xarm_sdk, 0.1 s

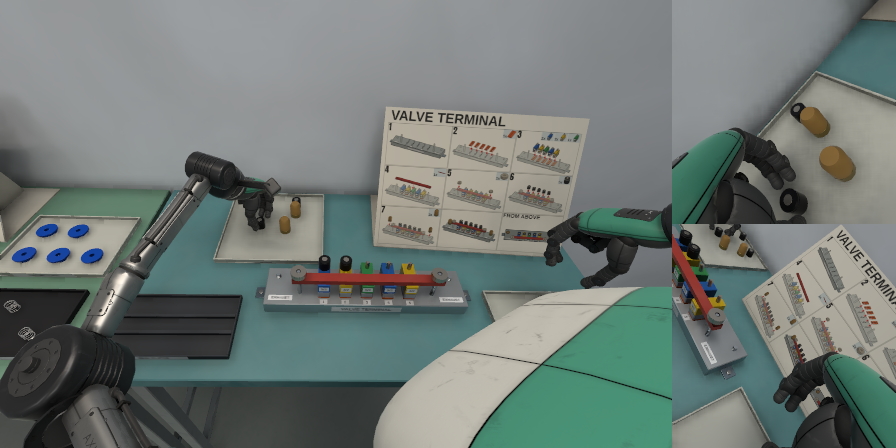R 436 -225 159, 0 0 -100, 86 50 0, 37, tips 15 21 124, 23 73 125, 6 72 125, -10 40 66, -21 39 60. L 676 311 28, -1 0 -100, -96 27 0, 32, tips 15 -23 125, 24 -70 126, 7 -70 125, -10 -40 66, -22 -39 60. Base. Camera 121 160 535, 73 -3 -68, -1 -100 4
right.set_servo_cartesian([435.9, -225.4, 159.5, -180.0, 0.0, 120.2])
right.set_gripper_position(324)
right.move_thumb(14.8, 20.9, 124.2)
right.move_index(23.4, 72.7, 125.2)
right.move_middle(6.3, 72.3, 125.0)
right.move_ring(-9.6, 40.2, 65.8)
right.move_little(-21.4, 39.4, 59.7)
left.set_servo_cartesian([676.5, 310.9, 27.7, 179.8, -0.4, -105.5])
left.set_gripper_position(285)
left.move_thumb(15.1, -23.2, 124.5)
left.move_index(23.7, -70.3, 125.5)
left.move_middle(6.6, -70.5, 125.2)
left.move_ring(-10.0, -40.2, 66.1)
left.move_little(-21.6, -38.8, 59.7)
base.move(0.0, 0.0, 0.0)

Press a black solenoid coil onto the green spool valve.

right.set_servo_cartesian([435.8, -225.4, 159.3, -180.0, 0.0, 120.2])
right.set_gripper_position(323)
right.move_thumb(14.9, 20.9, 124.1)
right.move_middle(6.2, 72.7, 124.9)
right.move_ring(-9.6, 40.1, 65.5)
right.move_little(-21.3, 39.5, 59.7)
left.set_servo_cartesian([675.8, 310.7, 25.3, 179.8, -0.3, -105.5])
left.set_gripper_position(284)
left.move_thumb(15.3, -23.3, 124.5)
left.move_index(23.6, -69.9, 125.5)
left.move_little(-21.3, -38.7, 59.7)
base.move(0.1, 0.0, 0.0)
